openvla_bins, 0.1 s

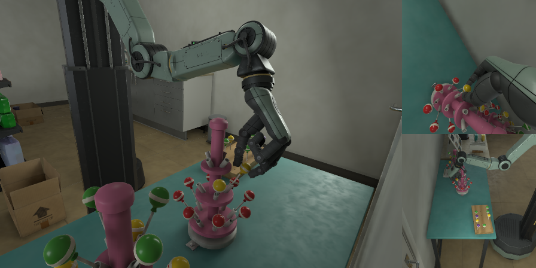R 101 69 508, -49 84 25, 75 55 -38, 9, tips 20 37 148, 21 77 150, 9 54 76, -13 51 68. Base. Camera 418, 3 -94 -35

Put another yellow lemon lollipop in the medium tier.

127 128 128 126 130 129 20 128 126 129 128 130 129 128 128 128 128 128 128 128 128 128
